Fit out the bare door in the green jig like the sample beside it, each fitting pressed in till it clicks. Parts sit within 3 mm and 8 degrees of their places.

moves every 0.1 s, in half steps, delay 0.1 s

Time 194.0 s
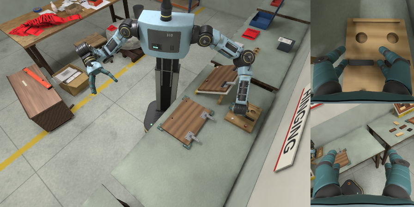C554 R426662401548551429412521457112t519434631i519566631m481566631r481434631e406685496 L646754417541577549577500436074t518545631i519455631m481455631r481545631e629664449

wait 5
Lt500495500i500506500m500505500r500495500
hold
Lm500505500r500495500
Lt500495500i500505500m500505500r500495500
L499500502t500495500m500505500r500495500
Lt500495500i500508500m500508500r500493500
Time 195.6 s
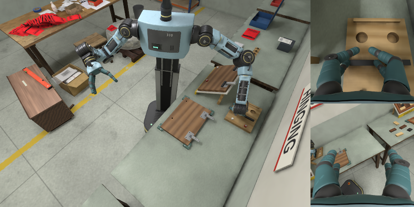C554 R426662401548551429412521457112t519434631i519566631m481566631r481434631e406685496 L646754417541577549577500436018t518521628i519487626m481462631r481537631e629664449

L501472503m500504500
L497462501r500496500
L494454498500502500500m500505500
L479456489500510500500r500495500
L456464472500522500500m500506500
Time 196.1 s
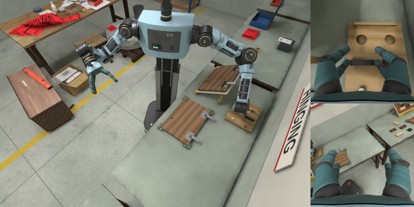C554 R426662401548551429412521457112t519434631i519566631m481566631r481434631e406685496 L645749416541577549577500436055t518536631i519465631m481462631r481539631e631659449

L425476451500538500500r500494500
L394488431500554500500m500506500
L369494419500566500500m500507500r500493499
L353496411500574500500
L343498412500576500500r500492499
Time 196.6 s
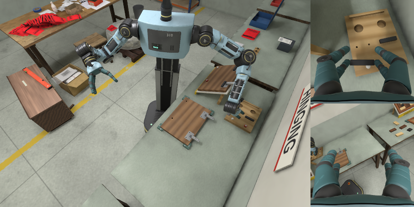C554 R426662401548551429412521457112t519434631i519566631m481566631r481434631e406685496 L631744406553577536557500418056t518536631i519464631m481462631r481538631e628663447

L339498414498578499500m500508499
L337498418498578499500r500492499
L333498423498580499500m500509499r500491499
L330498428500580500500
L327498433499580502500m500509499
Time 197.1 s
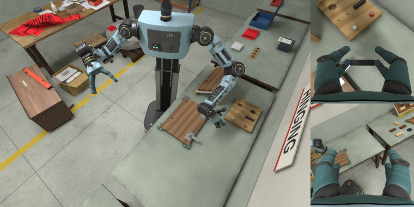C554 R426662401548551429412521457112t519434631i519566631m481566631r481434631e406685496 L599744388564576504506500400056t518536631i519464631m481462631r481538631e614677437

L328498438499578502500m500510499r500490499
L329500444499576502500
L342504452499570502500
L365510462499560502500m500511499r500489500
L399516475499546502500
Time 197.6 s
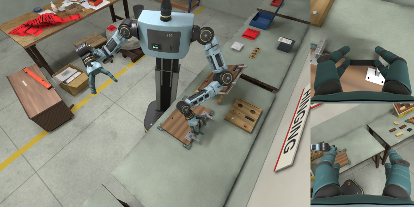C554 R426662401548551429412521457112t519434631i519566631m481566631r481434631e406685496 L564744374557577471455500411056t518536631i519464631m481462631r481538631e597683427

L437522487499530502500r500488499
L467522495m500512498
L488518500500508500500
Lr500488499
hold
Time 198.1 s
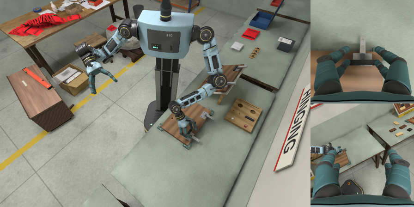C554 R426662401548551429412522457112t519434631i519566631m481566631r481434631e406685496 L550748370550576459437500422056t518536631i519464631m481462631r481538631e589685425

Lm500513498r500487498
hold
Lr500486498
Lm500514499
hold
Lr500486498
Lr500485498
L504500501m500515498
hold
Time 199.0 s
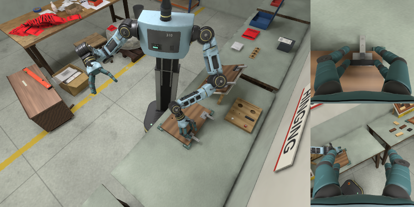C554 R426662401548551429413522457112t519434631i519566631m481566631r481434631e406685496 L550748370550576459436500423056t518536631i519464631m481462631r481537631e589685425

Lm500516498
Lr500485498
Lr500484498
Lm500517498
hold
Lr500484497
Lr500483497
Lm500518498
hold
Lm500518497
L501500503m500519497r500483497
L501502503r500482497
L499508502
L498510503
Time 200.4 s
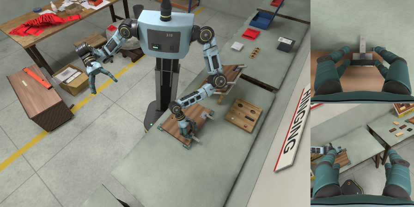C554 R426662401548551429413522457112t519434631i519566631m481566631r481434631e406685496 L551749370550576459436500423056t518536631i519464631m481462631r481537631e589685425

L498510503499500502500m500520497
L499508502
L501508503r500481497
L501510503m500520496
L501512503
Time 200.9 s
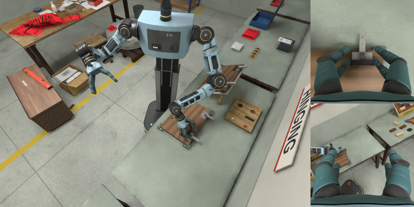C554 R426662401548551429413522457112t519434631i519566631m481566631r481434631e406685496 L550751370549577459437500423056t518536631i519464631m481463631r481537631e588685425

L502514501m500521496
L502512501r500480497
L502510501
Lm500521496
hold
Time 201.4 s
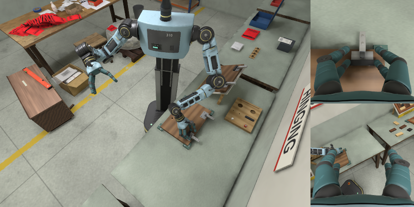C554 R426662401548551429413522457112t519434631i519566631m481566631r481434631e406685496 L550753370549577459437500423056t518536631i519464631m481463631r481537631e587686426

Lm500522496r500479497
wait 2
L502498501t500511500i500489500m500511499r500490500
L502494501t500513500i500487500m500507500r500494500
L503488502m500504501r500496501
L504482501m500502501r500497501
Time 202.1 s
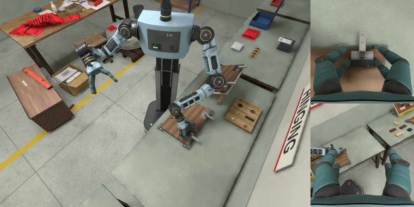C554 R426662401548551429413522457112t519434631i519566631m481566631r481434631e406685496 L550753370549577459436499423075t518546631i519455631m481462631r481539632e587686426

L504482501m500500501r500499501
L502486501m500498500r500501500
Lm500497500r500503500
Lm500495499r500504499
L502498501m500493499r500507499
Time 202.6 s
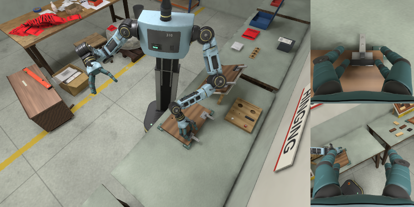C554 R426662401548551429413522457112t519434631i519566631m481566631r481434631e406685496 L550751370549577459436499423081t518549631i519452631m481460632r481541632e589685425

Lm500493499r500507499
Lm500494499r500506499
Lm500496500
L502496501t500488500i500511500m500512500r500489500
L502494501m500512500
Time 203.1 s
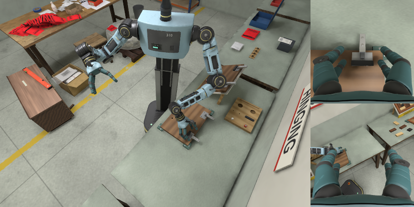C554 R426662401548551429413522457112t519434631i519566631m481566631r481434631e406685496 L550750370549577459436499423077t518547631i519453631m481453631r481547631e589685425

L502492501t500488500i500511500m500512500r500488500
L502496501t500488500i500511500m500512500r500488500
L502500501t500488500i500512500m500512500r500488500
L501506503t500493500i500512500m500511500r500489500
L501510503t500495500i500505500m500505500r500495500
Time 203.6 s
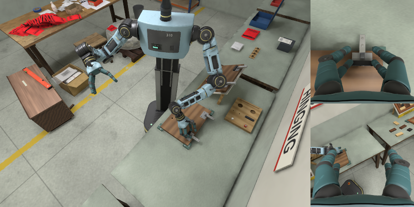C554 R426662401548551429413522457112t519434631i519566631m481566631r481434631e406685496 L550750370549577459436499423043t518528631i519469632m481471631r481530631e589685425

L501514503t500499500
L502518501t500492498i500510497m500510497r500490497
L502520501t500499500i500502500m500502500r500498500
L503524502502502501500t500494498i500510497m500511497r500489497
L503526502t500502501i500498501m500500501r500501501
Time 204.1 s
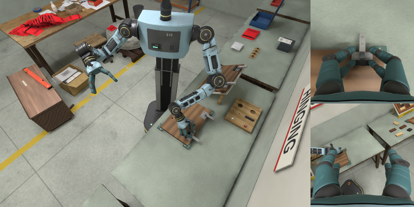C554 R426662402548551429413521457112t519434631i519566631m481566631r481434631e406685496 L550751370550576459437499423030t518523630i519477631m481476630r481524630e588686425

L502526501
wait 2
Lm500500502
Lr500502502
hold
Lt500506500i500494500m500493502r500509502
L503524502t500518500i500482500m500479502r500523501
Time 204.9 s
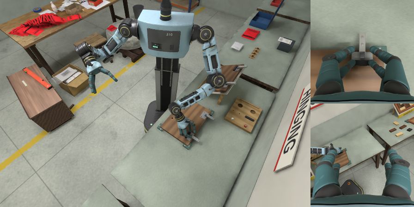C554 R426662402548551429413521457112t519434631i519566631m481566631r481434631e406685496 L550751370549577459436500423032t518524631i519476631m481475630r481523631e588686425

L503518502t500520500i500480500m500472501r500531500
L503504502m500468500r500535499
L505488503m500465498r500534497
L512472508500498500500m500463498r500506499
L519456508497494501500m500486498r500493500
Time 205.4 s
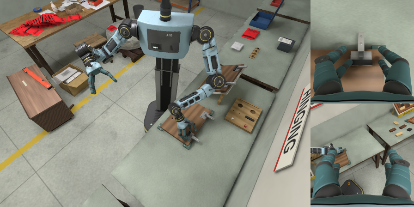C554 R425662401548551429412522457112t519434631i519566631m481566631r481434631e406686496 L550752370549577460436501423072t518545631i519456631m481458632r481553631e588686425

L541458515497484501500m500506501r500489502
L569470519499472502500m500513502r500492501
L607484527502458501500m500511501
L637492535502446501500m500507500
L660498540502438501500
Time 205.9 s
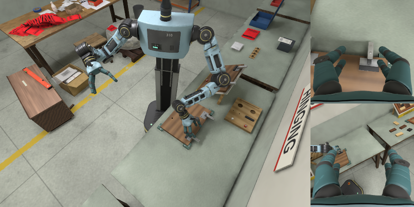C554 R426662401548551429413522457112t519434631i519566631m481566631r481434631e406685496 L560745373553577466446499416074t518545631i519455631m481451631r481546631e596683427

L673498546502432501500e583476545
L679498547502430501500
L678498549500430500500
L679498547500430500500
L677498546500430500500
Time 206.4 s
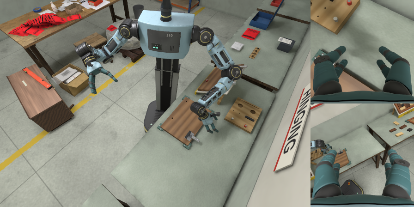C554 R426662401548551429413521457112t519434631i519566631m481566631r481434631e406686496 L594745382562579493489500401074t518545631i519455631m481455631r481545631e613677435

L677498546499430502500
L676498548499430502500
L676498548499430502500
L674498549499430502500
L670498546499432502500
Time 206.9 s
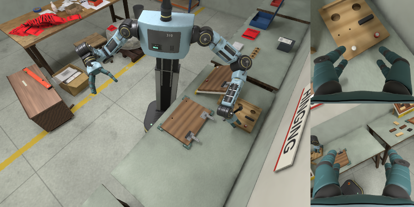C554 R426662401548551429413521457112t519434631i519566631m481566631r481434631e405686496 L629745392557579523537500407074t518545631i519455631m481455631r481545631e625667442

L661498545499436502500
L638504537497444501500
L609510530497456501500
L571516523498472499500
L538516515500484500500
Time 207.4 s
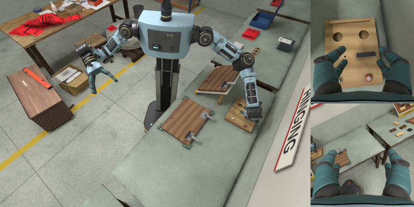C554 R426662401548551429412521457112t519434631i519566631m481566631r481434631e405686496 L660746400540580544573501431074t518545631i519455631m481455631r481545631e626665442

L516514508
L505508503
hold
hold
L499500502
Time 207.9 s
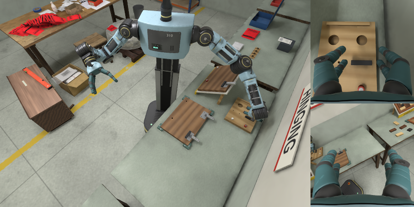C554 R426662401548551429412521457112t519434631i519566631m481566631r481434631e405686496 L665749402537580547578501437074t518545631i519455631m481455631r481545631e623667440

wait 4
L496498502
hold
L496498502
hold
hold
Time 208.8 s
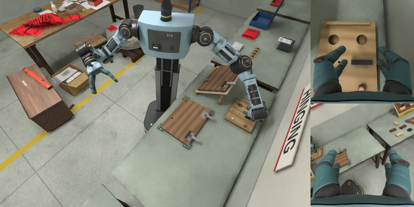C554 R426662401548551429412521457112t519434631i519566631m481566631r481434631e405686496 L665749402537580546577501437074t518545631i519455631m481455631r481545631e623667440

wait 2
L499500502499500497500
L499502502
L497508501
L499514502
L499520502
L499522502
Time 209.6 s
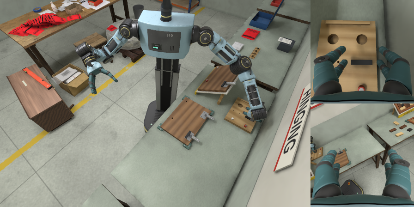C554 R426662401548551429412521457112t519434631i519566631m481566631r481434631e405686496 L665750402538580546577500437074t518545631i519455631m481455631r481545631e622668440

L499520502
L498516503
hold
L499504502
hold
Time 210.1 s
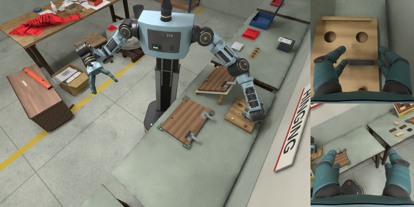C554 R426662401548551429412521457112t519434631i519566631m481566631r481434631e405686496 L664754402538580547577500437074t518545631i519455631m481455631r481545631e620671438

hold
hold
Lt500495500i500504500m500506500r500495500
hold
Lt500495500i500504500
Lt500495500i500505500m500505500r500495500
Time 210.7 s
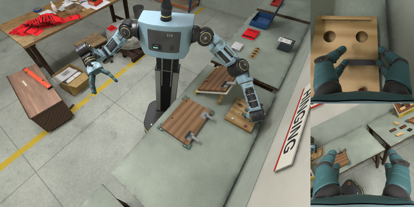C554 R426662401548551429412521457112t519434631i519566631m481566631r481434631e405686496 L664754402538580546577500437068t518542631i519457631m481458631r481542631e620671438

Lt500496500i500505500m500504500r500495500
Lt501500500i500501500m500501500r500499500
Lt500493499i500511499m500513499r500488499
Lt500484497i500524495m500527495r500474495
Lt500477494i500534490m500536490r500465490
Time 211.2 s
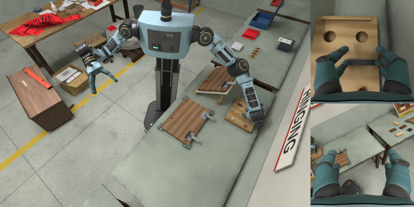C554 R426662401548551429412521457112t519434631i519566631m481566631r481434631e405686496 L664754402538580546577500437058t519537631i519463631m481461631r481539631e620671438

Lt500505501i500494501m500502500r500498500
Li500483503
hold
Lr500497500
Lm500504500r500496500
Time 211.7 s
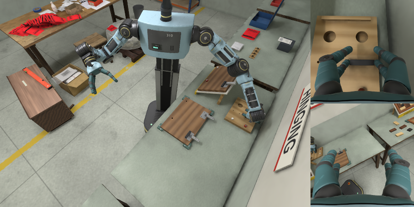C554 R426662401548551429412521457112t519434631i519566631m481566631r481434631e405686496 L664754402538580546577500437050t519534631i519468631m481461631r481539631e620671438

Lm500505500
L499496502r500495500
L499492502m500506500
L499480502r500494500
L499468502m500507500
